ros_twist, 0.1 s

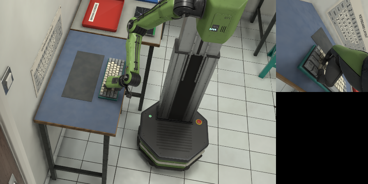R 164 -457 29, -39 3 -92, -8 -100 0, 6, tips 18 31 107, 18 59 108, 6 45 63, -10 43 56. Base. Camera 1327 -382 1517, -61 3 -79, -8 99 10

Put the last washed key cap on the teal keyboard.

twist: {linear: {x: 0.000, y: 0.000, z: 0.000}, angular: {x: 0.00, y: 0.00, z: 0.00}}
gripper: {position: 0.011}
thumb: {thumb_x: 0.000, thumb_y: 0.000, thumb_z: 0.000}
index: {index_x: -0.005, index_y: 0.012, index_z: 0.003}
middle: {middle_x: 0.000, middle_y: -0.005, middle_z: 0.015}
ring: {ring_x: 0.000, ring_y: 0.000, ring_z: 0.000}
cmd_vel: {linear: {x: 0.000, y: 0.000}, angular: {z: 0.00}}
